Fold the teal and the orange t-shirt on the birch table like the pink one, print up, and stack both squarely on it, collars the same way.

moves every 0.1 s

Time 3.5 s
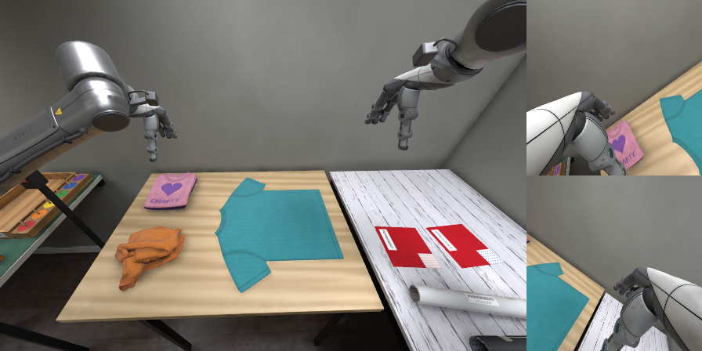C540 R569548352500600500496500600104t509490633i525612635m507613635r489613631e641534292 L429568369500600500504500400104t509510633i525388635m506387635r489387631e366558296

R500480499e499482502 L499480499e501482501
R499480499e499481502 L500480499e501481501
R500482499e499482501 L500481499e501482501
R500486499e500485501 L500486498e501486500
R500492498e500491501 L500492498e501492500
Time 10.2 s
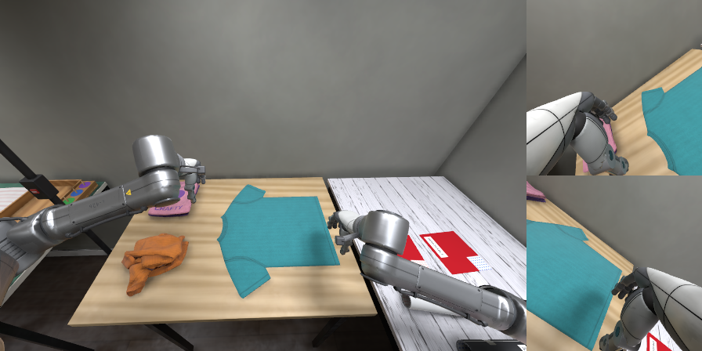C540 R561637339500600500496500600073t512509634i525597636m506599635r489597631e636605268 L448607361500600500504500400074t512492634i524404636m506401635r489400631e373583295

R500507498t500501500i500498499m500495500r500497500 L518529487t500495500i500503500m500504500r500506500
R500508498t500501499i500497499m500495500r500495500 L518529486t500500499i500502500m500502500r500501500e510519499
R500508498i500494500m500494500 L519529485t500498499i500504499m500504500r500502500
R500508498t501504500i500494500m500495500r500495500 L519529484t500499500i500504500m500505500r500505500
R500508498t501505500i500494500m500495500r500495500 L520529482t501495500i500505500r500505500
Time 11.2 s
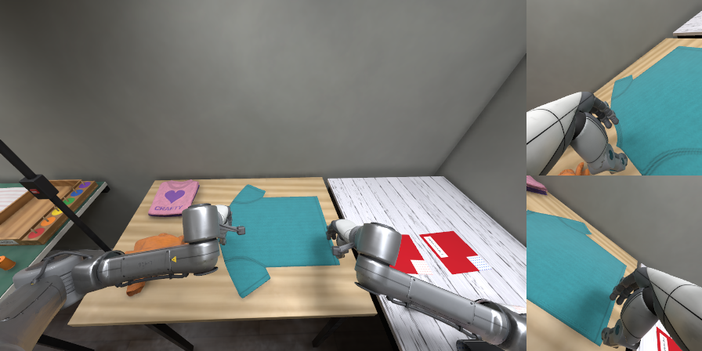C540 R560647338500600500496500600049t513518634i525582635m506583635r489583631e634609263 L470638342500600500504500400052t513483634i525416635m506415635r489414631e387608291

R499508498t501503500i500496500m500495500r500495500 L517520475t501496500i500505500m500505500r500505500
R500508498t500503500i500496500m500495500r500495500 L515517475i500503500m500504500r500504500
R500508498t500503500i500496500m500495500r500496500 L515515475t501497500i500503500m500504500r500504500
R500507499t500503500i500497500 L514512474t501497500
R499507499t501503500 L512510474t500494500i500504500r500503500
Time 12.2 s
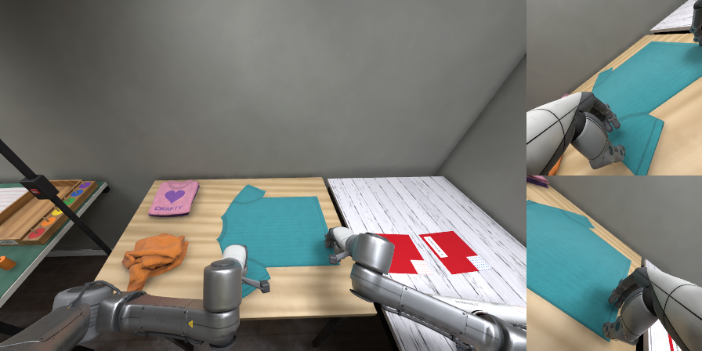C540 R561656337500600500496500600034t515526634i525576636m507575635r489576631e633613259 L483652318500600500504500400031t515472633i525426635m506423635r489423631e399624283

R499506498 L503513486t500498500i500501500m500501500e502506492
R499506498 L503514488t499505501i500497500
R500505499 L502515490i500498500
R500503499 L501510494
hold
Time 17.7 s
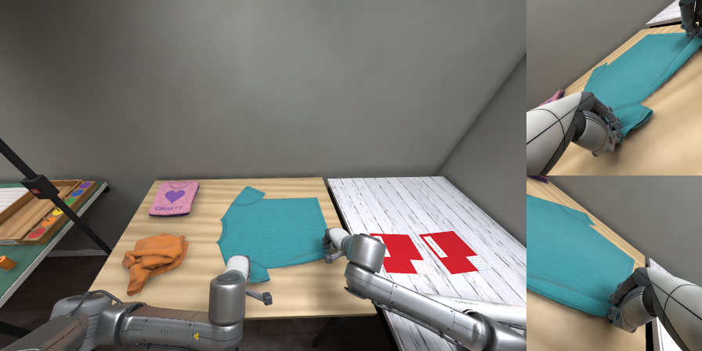C540 R560662341499600500495500600000t519551630i524561635m506559634r488556631e631615260 L485662315500600500504500400000t519448630i527438635m506440634r488444631e399627279

Rt502524487 Lt502477487i495520491r500501500
Rt502524487 Lt502477487
Rt502524487 Lt502477487
Rt502524487 Lt502476488
Rt502524487 Lt502476488
Rt502524487 Lt502476487m499510496
Rt502524487 Lt502476487
Rt502524487 Lt502476486
Rt502524487 Lt502476486m500510495r500501500
Rt502524487 Lt502476486i492520491
Rt502524487 Lt502476486
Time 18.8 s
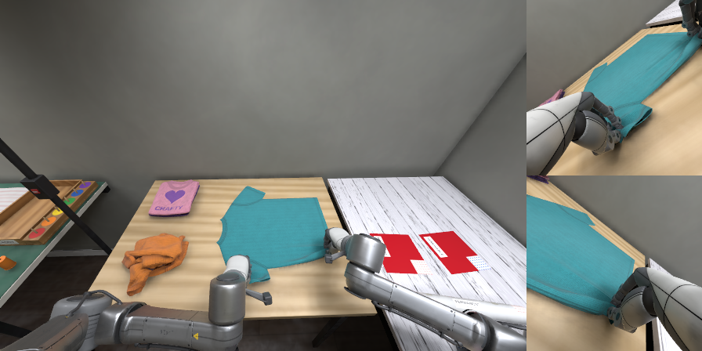C540 R560662341499600500495500600000t519550631i520562635m506559634r489556631e631615260 L485662315500600500504500400000t519447631i529439635m506441635r488445631e399627279

R501501499t502524487 L500499500t502476486
R501499500t502524487 L499495501t502476487
R500498500t502524487 L499492502t502476487
R500496500t502524487 L499490503t502476487
R500495499t502524487 L499489504t502476486
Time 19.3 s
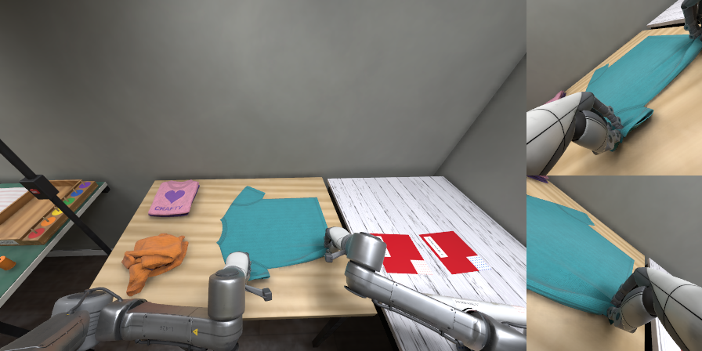C540 R560661341500600500496500600000t519550631i520562635m506559634r489556631e631615260 L484660316500600500504500400000t519447631i529438635m506440635r488445631e400626279

R500494500t502524487 L499489505t502476486
R499494500t502524487 L499489506t502476486
R499495500t502524487 L499488507t502476486
R499495501499500499500t502524487 L499487509t502476486e501493512
R499495501497500499500t502524487 L500486511498500500500t502476486e501491514
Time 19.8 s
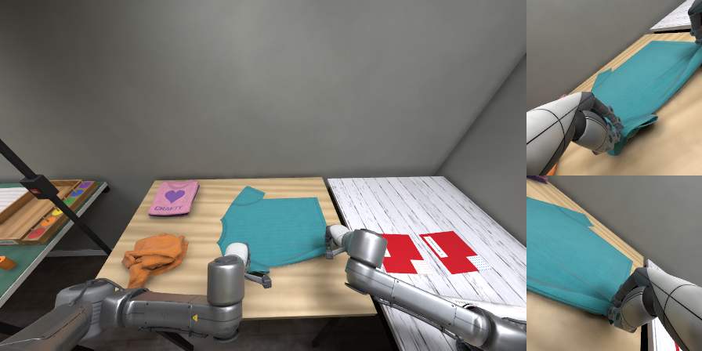C540 R560659341500600499496501600000t519550631i520562635m506559634r489556631e631614262 L484653320500600500504500400000t519447631i529438635m506440635r488445631e400624284

R499495502496500500500t502524487 L499485515496500500500t502476486
R500495503495500500500t502524487 L499485519495500500500t502476486
R500495504495500500500t502524487 L499486520495500500500t502476486
R499495504495500500500t502524487 L499487521495500500500t502476486
R499495504494500500500t502524487 L499490521495500499500t502476486
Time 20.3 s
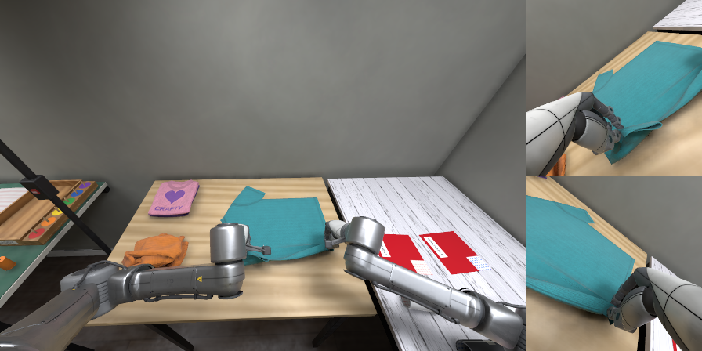C540 R560657343500599489496511599000t519551631i520562635m506559634r489556631e631611268 L484646332500599489504489401000t519447631i529438636m506440635r488445631e402619292

R499496504494500500500t502524487 L499493521494500499500t502476486e501488515
R499497505494500499500t502524487e499493518 L498494521494500500500t502476486
R499497505493500499500t502524487 L498495522494500500500t502476486
R500498506493500500500t502524487 L499498523493500499500t502476486
R499499506493500500500t502524487 L499501524493500499500t502476486
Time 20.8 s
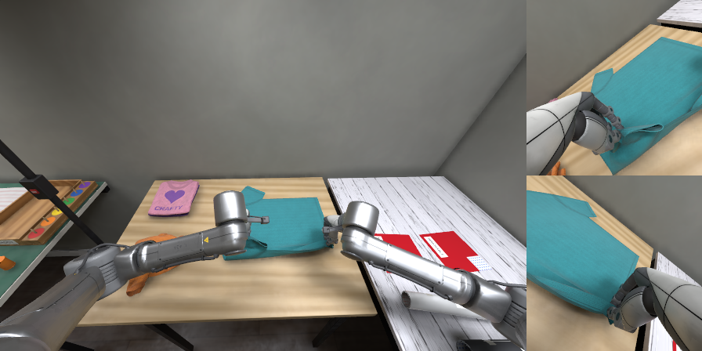C540 R560656345501598478496522597000t519551631i520562636m506559634r489556631e630608276 L483643342501597477504477403000t519447631i529438636m506440635r488445631e404613299

R499500505493500499500t502524487 L499504524494500500500t502476487
R499500505493500499500t502524487 L498507524494500500500t502476487
R499501505494500500500t502524487 L498510523494500499500t502476486
R499501505494500500500t502524487 L498510521495500500500t502476486i492521491m500511495
R499501504495500500500t502524487 L499510518496500500500t502476486
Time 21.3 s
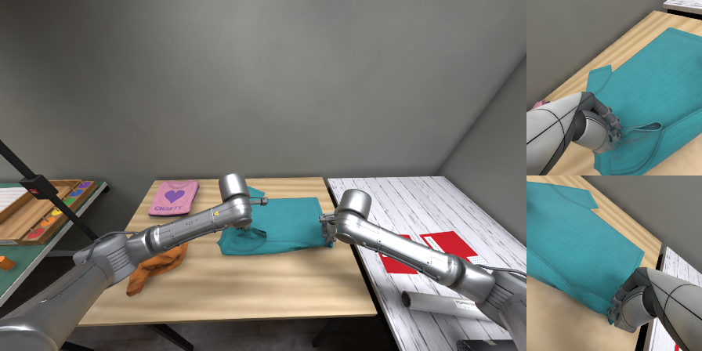C540 R559656348502593465496536593000t519551631i520563636m506559634r489556631e627606283 L483649356501593464504464407000t519447631i524436636m506441635r488445631e408610304

R500501503496500500500t502524487 L499510515497500500500t502476486i494523490
R500501502t502524487 L499510513498500499500t502476486i500525489
R499501502498500500500t502524487 L499509511t502475486
R499501501498500500500t502524487 L499509510499500500500t503475486
R499501501498500500500t502524487 L499510509498500500500t503475486
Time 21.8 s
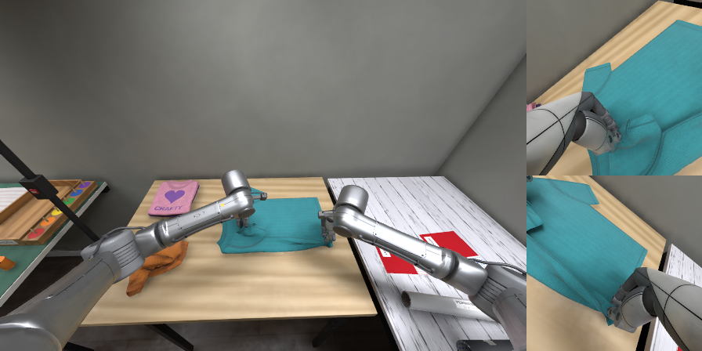C540 R560657350502592460496540592000t519551630i520563636m506559634r489556631e625606285 L483654362501592460503460408000t519448631i519436636m506442635r488445631e411609307

R499502501498500500500t502524487 L499510508t503475486
R499502501498500499500t502524487 L498509507499499500500t503475486
Rt502524487 L499506505t503475486
Rt502524487 L499502502500500500500t503475486
R500499499500500500500t502524487 Lt503475486
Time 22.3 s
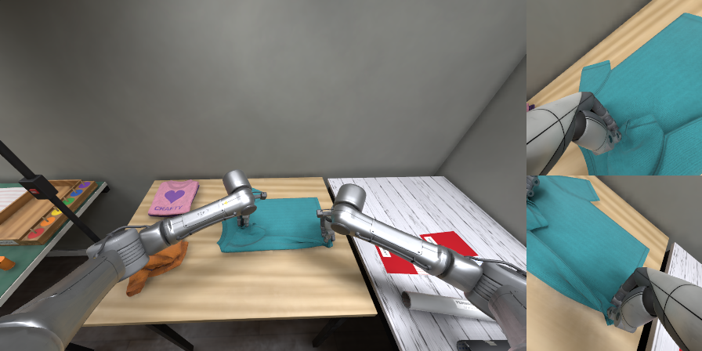C540 R559658350502591458496542591000t519551630i520563636m506559634r489556631e624606287 L482658366501591458504458409000t519448631i519436636m506442635r488445631e413609307

Rt502524487 Lt503475486
Rt502524487 Lt503475486
Rt502524487 Lt503475486
R499499499501500500500t502524487 L499499500t503475486
R499499499502500500500t502524487 L499500502502500500500t503475486
R500499500503500500500t502524487 L500499504504500500500t503475486
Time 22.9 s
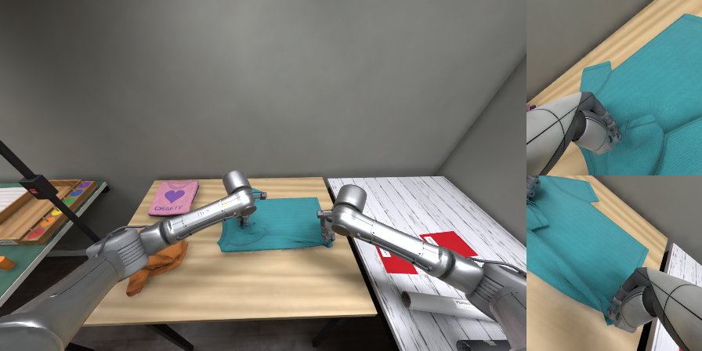C540 R559658350502591460496541591000t519551630i520563636m506559634r489556631e625606286 L482658367501592460504460409000t519448631i519436636m506442635r488445631e413609307

R500500500503500500500t502524487 L500499504504500500500t503475486
R499500499505500500500t502521489m500493497 L499500504504500500500t502478488i502523491m500508496
R499499499507500500500t500509497i502485495m500497499r500502500 L499500503506500500500t500491496i503517494m500504498r500497500e496499498
R499499499508500501500t498493503i504496499m501503501r500507500 L499499501508500500500t498508502i503506498m500498500r500492500
R500499500508500500500t498487504i503501500m501505501r500508500 L499499501509500500500t497514503i501500499m500495500r500491500
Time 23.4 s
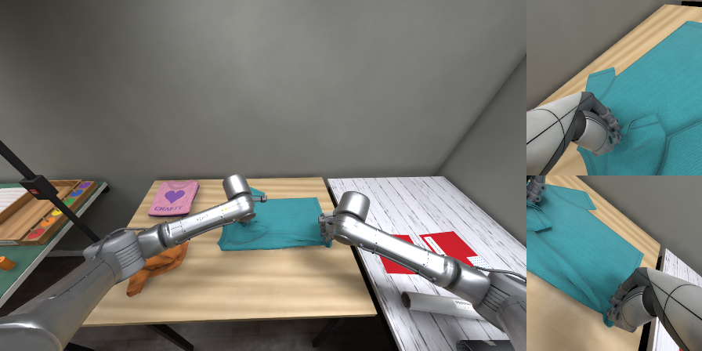C540 R559659351501595470496530595000t518547632i523562636m506560635r489560631e626607282 L482659370501596470504470405000t518452632i524438636m506440635r488440631e412609306

R500499500508500500500t497486503i503501499m501506501 L499499501509500500500t497514503i500501499r500495500
R499499500509500500500t498488502i502505500m500505501r500505500 L499500500509500500500t498513502i501495500m501494500r500495500
R499499500509500500500t499496500i501502500m500502500r500502500 L499500500508500500500t499504500i500498500m500497500r500498500
R499499500508500501500t500497500i500504500m500503500r500504500 L499499501508500500500t499504500i500495500m500495500r500495500
R499499500508500501500t500500499i500502500m500502500r500502500 L500499501508500500500t500501500i500497500m500498500r500497500
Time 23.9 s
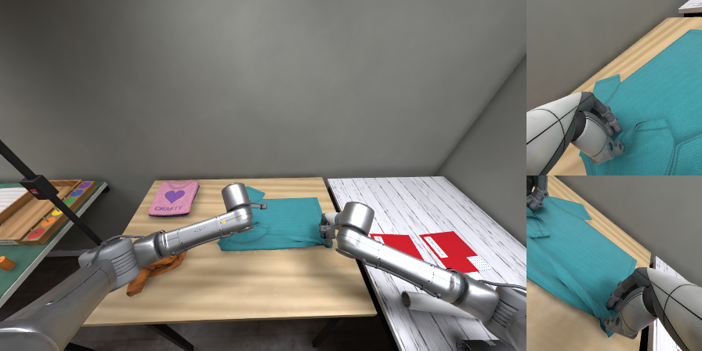C540 R560659352500599486496514599017t516534635i525567635m507567636r489567631e627610276 L482659371500599486504486401017t516466634i525433635m506433635r488433631e409612303

R499499501509500500500t499496500i500505500m500505500r500505500 L500499501509500500500t499504500i500495500m500495500r500495500
R499499501509500500500t500498500i500502500m500502500r500502500 L499499502509500500500t500502500i500497500m500498500r500497500
R499499501508500500500t499495500i500504500m500504500r500504500 L499500502508500500500t499505500i500495500m500495500r500495500
R499500502507500500500t499496500i500504500m500504500r500504500 L499500503507500500500
R499500504505500500500 L499499505505500500500
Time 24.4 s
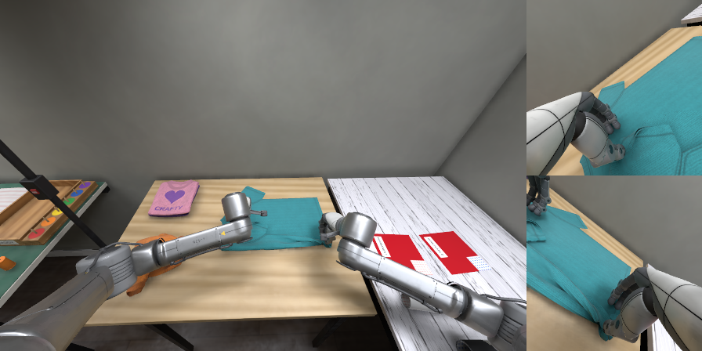C540 R559659355500600500496500600028t515529634i525573635m507573636r489573631e627613271 L482659374500600501504501400028t515472634i525427635m506427635r488426631e408615300

R499499506504500500500 L499499507504500500500
R500499508504500500500 L499499509504500500500
R500500510504500500500 L499499511504500500500
R500499511504500500500 L499499512504500500500e502496505
R500499512503500500500 L499499512504500500500
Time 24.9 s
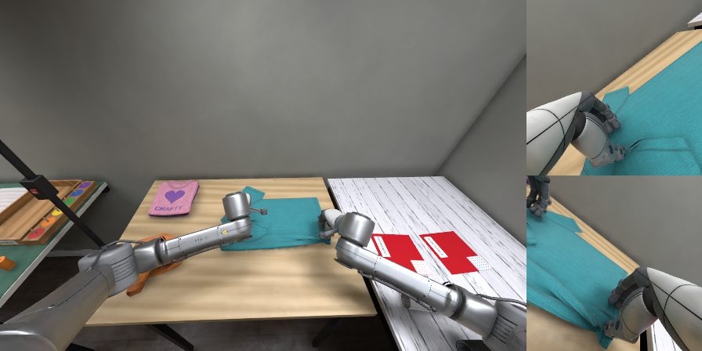C540 R559659361500600507496493600030t515528634i525574635m507574636r489574631e626615271 L482659380499600508504508400029t515472634i525427635m506427635r488426631e409614301

R500499513503500500500 L499499512503500500500
R499499514503500500500e497499509 L499498513502500500500
R499498517501500500500 L499496515500500500500
R500497519498500500500 L499496516
R500497519 L499495516498500499500
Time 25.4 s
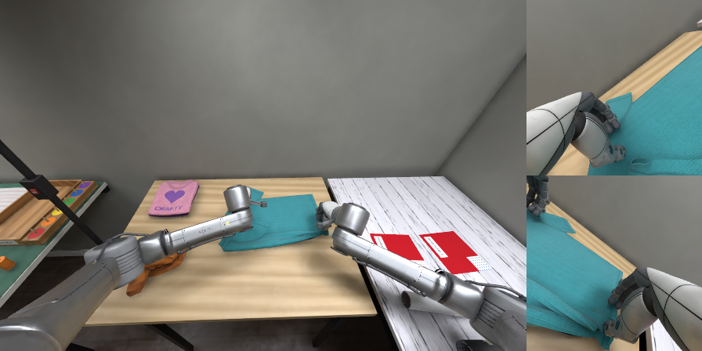C540 R559658370500600508496492600030t515528634i525574635m507574636r489574631e624614277 L482658389499600508504508400029t515472634i525427635m506427635r488426631e411612304

R499495518498500500500 L499493515498500499500
R499493516498500500500 L499490513498500500500
R499490515498500500500 L498489510498500500500
R499486513498500500500 L499486509498500500500
R499483512498500500500 L499485509498500500500e503487511
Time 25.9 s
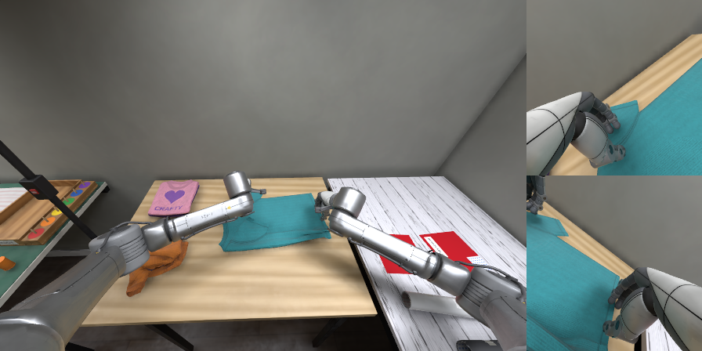C540 R559654379500600503496497600030t515528634i525574635m507574636r489574631e621610286 L481652395500600504504504400029t515472634i525427635m506427635r488426631e414607309

R498480512498500500500 L499482508498500500500e503486512
R499477511498500499500 L499480506498500500500e503487510
R499474510498500499500 L499478505498500500500e503487509
R499479507 L499482503e502490507
R499490502
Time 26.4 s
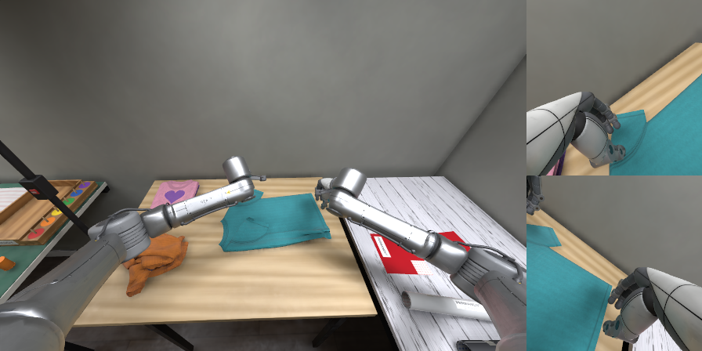C540 R559643384500600500496500600030t515528634i525574635m507574636r489574631e621604294 L481643398500600500504500400029t515472634i525427635m506427635r488426631e414600314

hold
R499498499
hold
R498499503 L499499503
R497500510500499500500 L498500509500499500500
R496501516500498500500i500499500m500499500r500499500 L498501514500498500500
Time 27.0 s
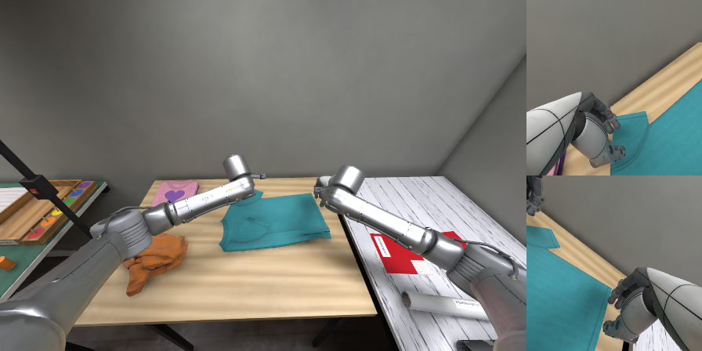C540 R558643387500600500495500600030t515528634i525574635m507574636r489574631e619603295 L481643401500600500505500400029t515472634i525427635m506427635r488426631e415599315

R496502518500497500500 L498501516500497500500
R496502519501497500500t500501500 L498502516501497500500t500499500i500501500m500501500r500501500
R496503519501497500500 L497503516501497500500
R496505520501497500500t500501500i500499500r500499500 L497505517501497500500t500498499i500499500m500499500
R495506520501497500500e487497514 L498506518501497500500t500499500i500501500m500501500
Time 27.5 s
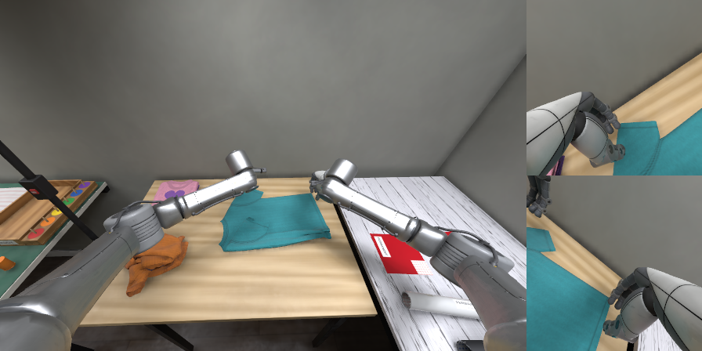C540 R556646398500600500489500599028t515529634i525572635m507573636r489573631e614602302 L480646411499600500511500401028t515470634i525427635m506427635r488427631e422597318

R495508519501497500500t500501500m500499500e488496513 L497509517501496500500t500498500i500501500m500501500r500501500
R496509518502497500500 L497509515502496500500t500493499i500504500m500502500
R497511517502497500500 L497511514t500499500i500500501m500500501
R497514516 L497515513501499500500t500502500i500499500m500500501
R497517513 L497517511i500499500m500501500
